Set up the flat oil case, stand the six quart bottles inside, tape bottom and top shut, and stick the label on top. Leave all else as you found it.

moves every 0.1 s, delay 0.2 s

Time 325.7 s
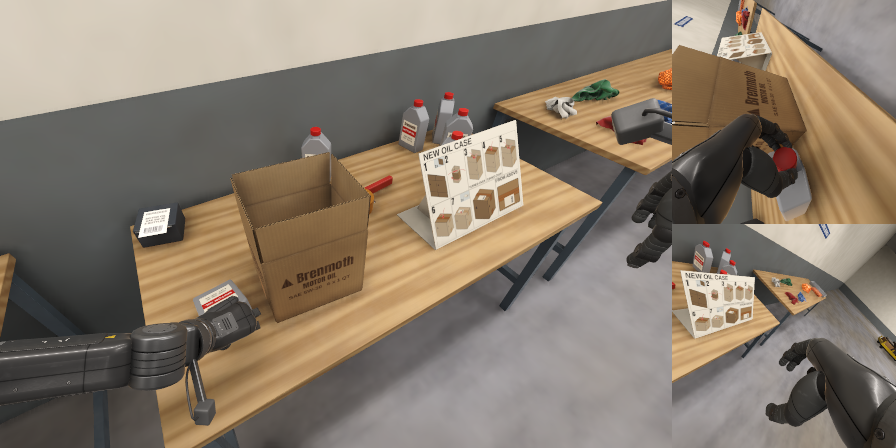C543 R594562313509599511564486575058t515510625i524583625m506583625r490540566l478539560e638541249 L451645327473589537418499443027t515474624i524434625m504431625r490457555l478458550e376571270 E500543

L486475519485500490500
L484477522486499489500t504459480
L483480524486499489500
L481482527486499489500e504495508
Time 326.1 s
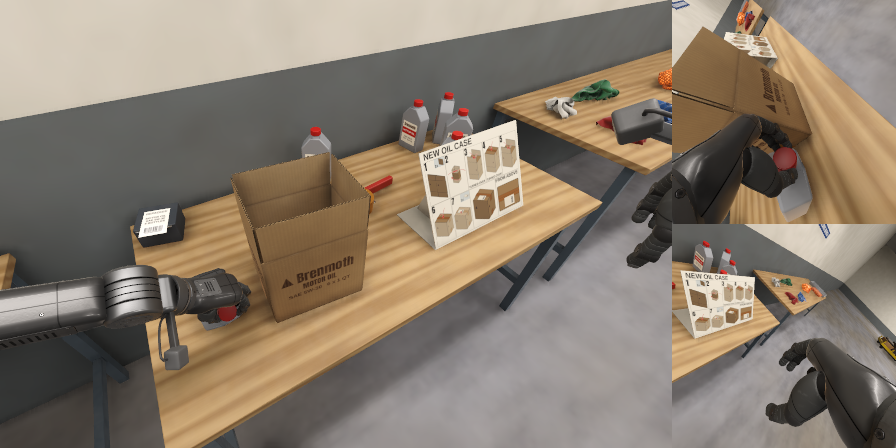C543 R594562313509599511564486575058t515510625i524583625m506583625r490540566l478539560e638541249 L447636333486597518418499443027t515474624i524434625m504431625r490457555l478458550e374559270 E500543

L480485528485500490500
L479488529485500489500
L479491530485500489500
L479495531485500489500t503459481
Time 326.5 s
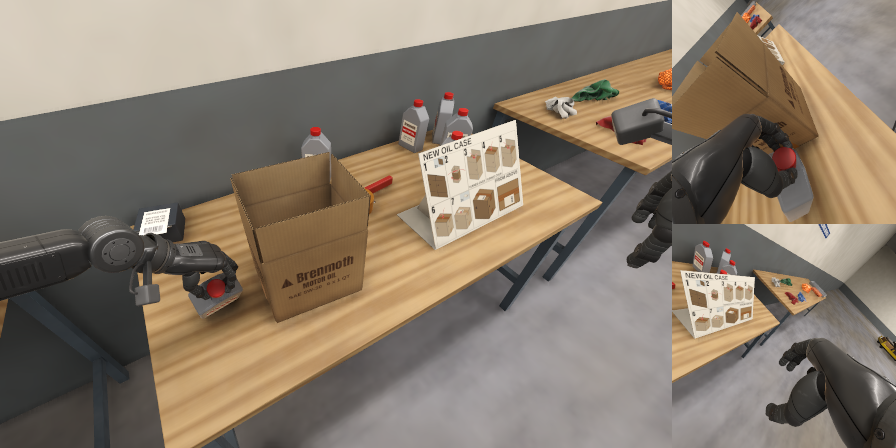C543 R594562313509599511564486575058t515510625i524583625m506583625r490540566l478539560e638541249 L440630342499600500418499442026t515474624i524434625m503431625r490457555l478458550e374556273 E500543

L478498532485500490500
L479501531485500490500
L480504529486500491500
L485506522488501493500
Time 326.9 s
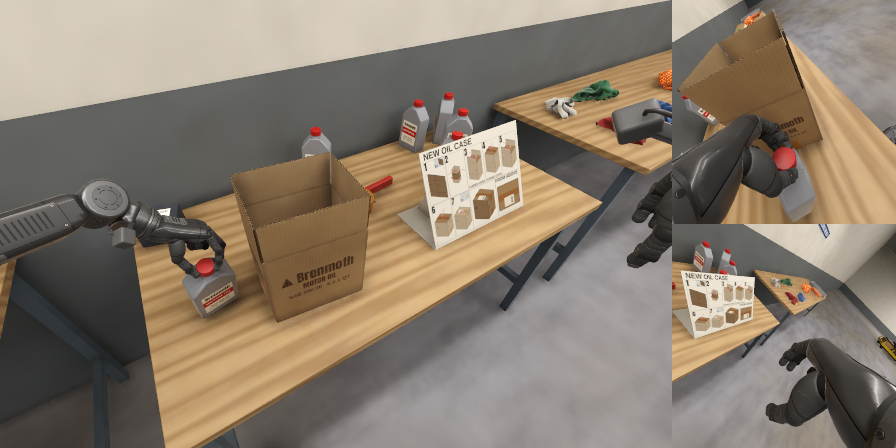C543 R594562313509599511564486575058t515510625i524583625m506583625r490540566l478539560e638541249 L433626354514597481418500442026t516474624i524435624m503431625r490457555l478458550e380560281 E500543

L491507514492501495500t501459481
L497507506
L500507501498500500500
hold
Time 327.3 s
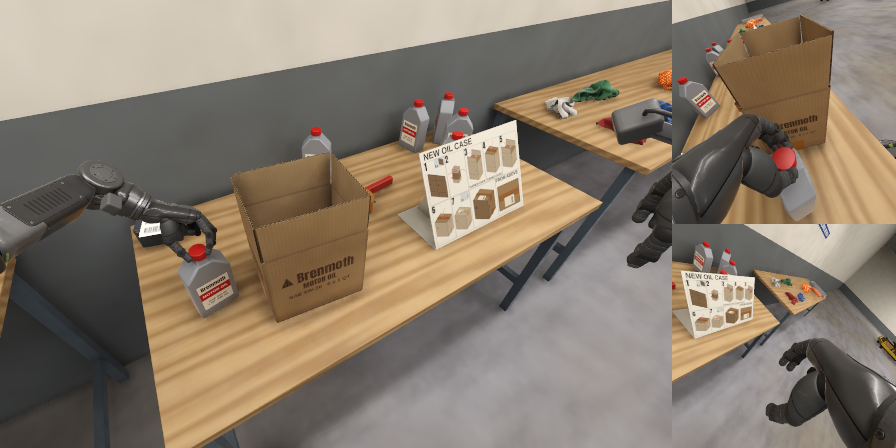C543 R594562313509599511564486575058t515510625i524583625m506583625r490540566l478539560e638541249 L426625362524591467418501442026t516474624i524435624m503431625r490457555l478458550e391564293 E500543

hold
hold
L500499500500500500500t500459481m502524489
hold
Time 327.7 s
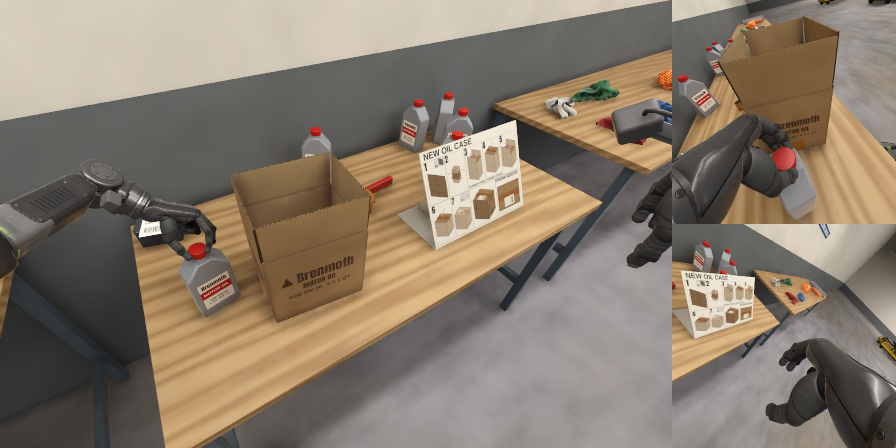C543 R594562313509599511564486575058t515510625i524583625m506583625r490540566l478539560e638541249 L426626363525591466418501442026t516474624i524435624m503431625r490457555l478458550e393565294 E500543

L500499500
hold
hold
L500498499500500500500
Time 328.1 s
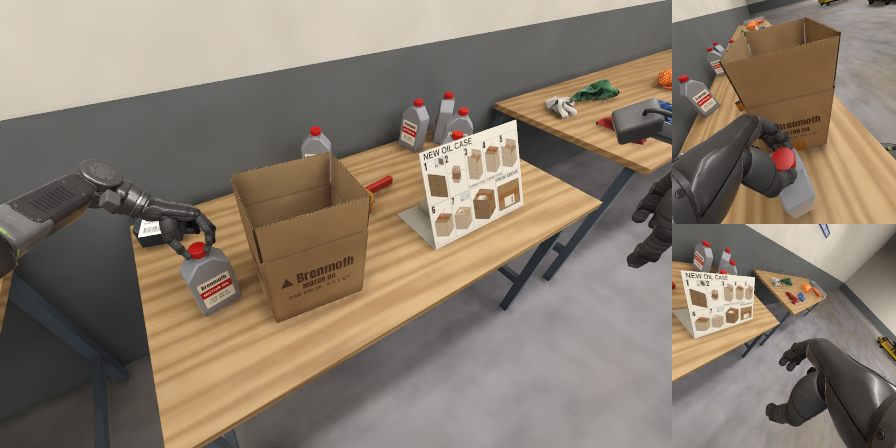C543 R594562313509599511564486575058t515510625i524583625m506583625r490540566l478539560e638541248 L426625363526590466419501442026t514474624i524435624m503431625r490457555l478458550e393565293 E500543

hold
hold
hold
Lt501467487i497516494m502522490
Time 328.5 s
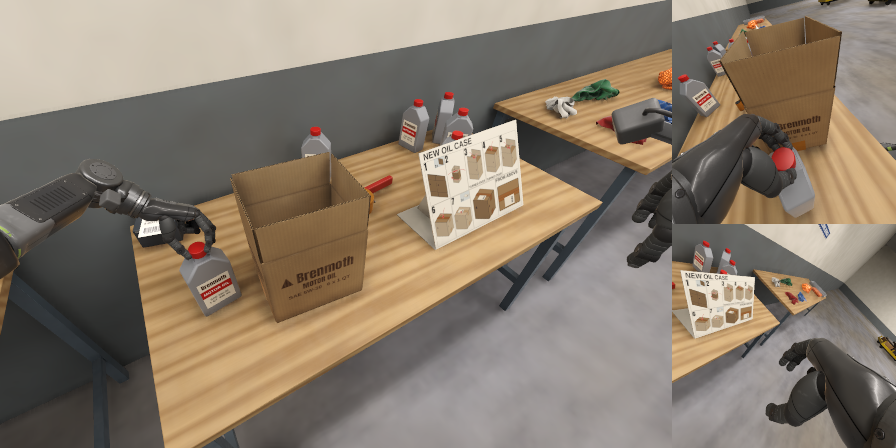C543 R594562313509599511564486575058t515510625i524583625m506583625r490540566l478539560e638541249 L426625363526590466419501442026t514474624i524435624m503430625r490457555l478458550e393565294 E500543

Lt500487496i499506498m501509497
L500499498t500501500i500499500m499500500
Lm500499500
Lt501501500i500498500m500498500
Lt501501500i500498500m500498500
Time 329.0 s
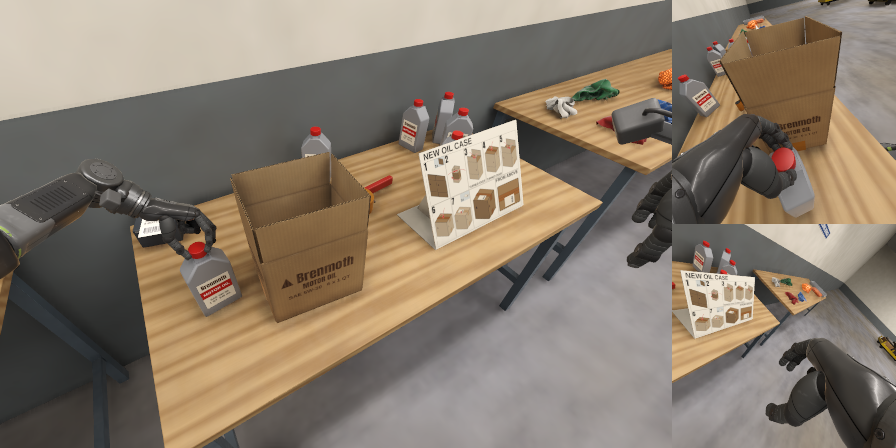C543 R594562313509599511564486575058t515510625i524583625m506583625r490540566l478539560e638541248 L426625363526590466419501442029t513475624i524435624m503430626r490457555l478458550e393565294 E500543

L500499499t500505500i500495501m500496500r500500501l500500501
Lt501510500i500489500m501490499r500502504l500502504
Lt501513500i500485500m503487499r500503505l501503504
Li499489501m503492500r500502506l501501503
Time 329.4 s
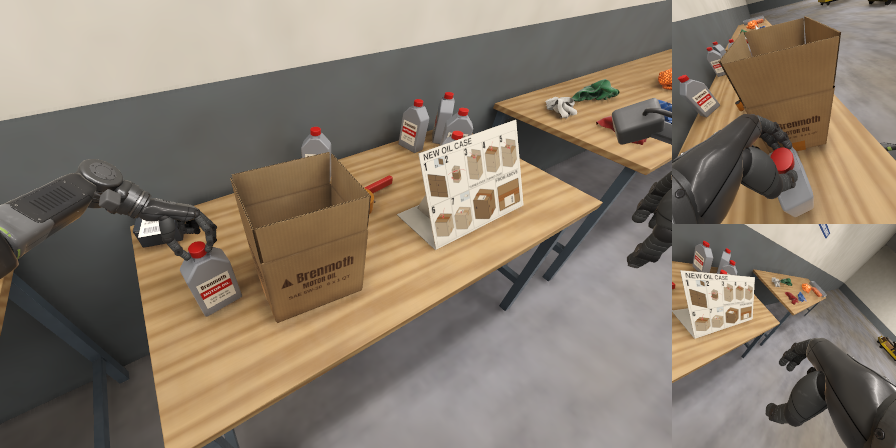C543 R594562313509599511564486575058t515510625i524583625m506583625r490540566l478539560e638541249 L426625363526590466419501442034t514478624i524431625m503426626r490457556l478458551e393565294 E500543

Lm502499500l500500502
Lt500501500i500499500l500500502
Lt500500501r500500502
Lr500500502l500500502
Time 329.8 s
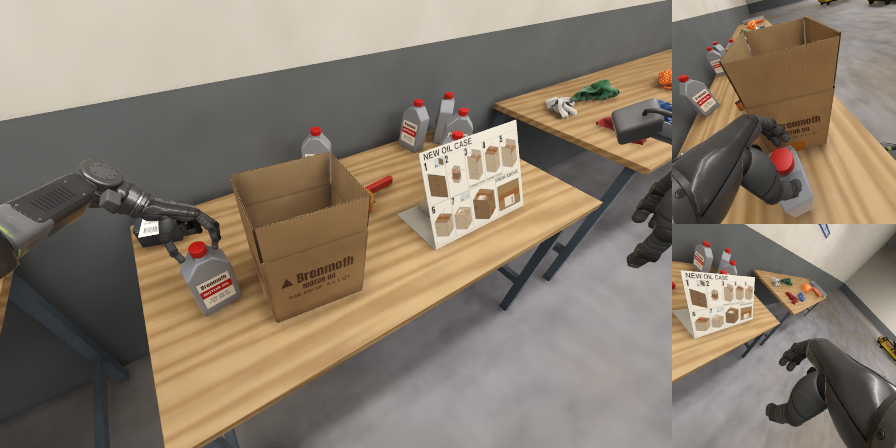C543 R594562313509599511564486575058t515510625i524583625m506583625r490540566l478539560e638541249 L426625363526590466419501442059t515490624i524417626m506415625r490460562l478460555e393565294 E500543

Lr500500502
Lr500500502l501500502
hold
hold
Ll500500501
hold
L501499498499501501500
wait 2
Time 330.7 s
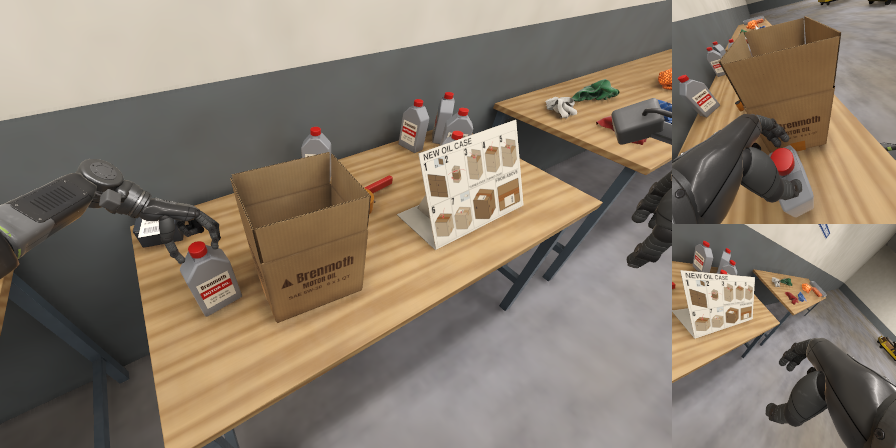C543 R594562313509599511564486575058t515510625i524583625m506583625r490540566l478539560e638541249 L426625363526590466419501442058t515490625i524417625m506417625r490460566l479460559e393565294 E500543

hold
L501500496
L502500494
L501494493501500501500
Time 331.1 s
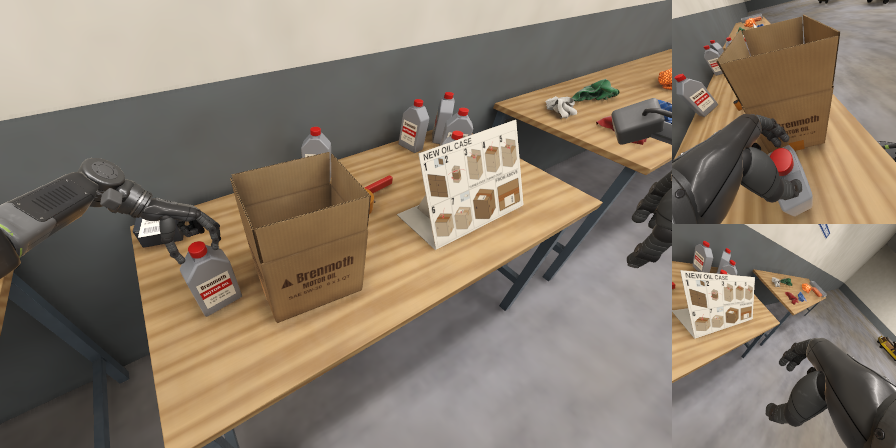C543 R594562313509599511564486575058t515510625i524583625m506583625r490540566l478539560e638541249 L426625363525590465418500443058t515490625i524417625m506417625r490460566l479460559e393565294 E500543

L501485494
L500478496
L500477497
L499482498
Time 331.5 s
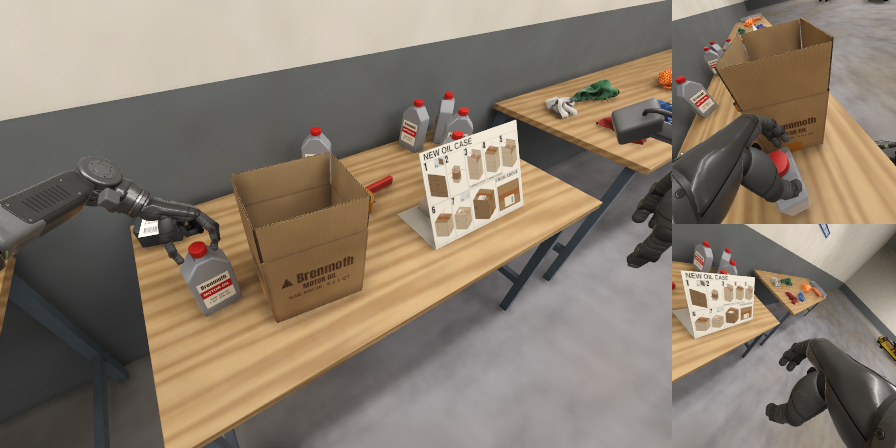C543 R594562313509599511564486575058t515510625i524583625m506583625r490540566l478539560e638541249 L427623361524591466418500443058t515490625i524417625m506417625r490460566l479460559e390564292 E500543

L499487499
L499493499
hold
hold
